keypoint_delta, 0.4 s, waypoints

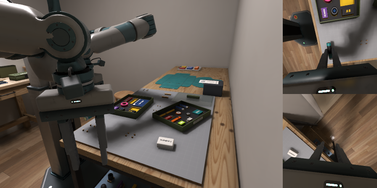R -124 253 279, 0 100 0, -98 0 -21, 50. L -219 286 590, 1 100 0, 89 -1 -45, 17. Base. Camera 1180, -1 34 94, 100 4 0

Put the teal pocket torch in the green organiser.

R594517581487501529514501471 L578495614484501509514500494 B500500500
